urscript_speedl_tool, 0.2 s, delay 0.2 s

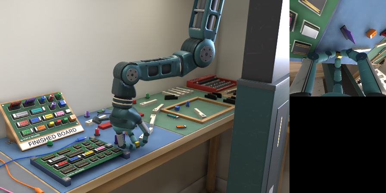R -19 449 987, 30 88 36, 56 -47 68, 17, tips 0 -16 151, 15 9 152, -15 9 152. Base. Camera 469, 1 28 96, 100 -2 0

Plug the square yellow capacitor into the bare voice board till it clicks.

speedl(in_tool([0.000, 0.001, -0.006, 0.00, 0.00, 0.00]), a=5)
rq_move(214)
set_thumb([0.000, -0.024, 0.005])
set_index([0.013, 0.006, 0.003])
set_middle([-0.009, 0.009, 0.003])
set_base([0.000, 0.000, 0.00])
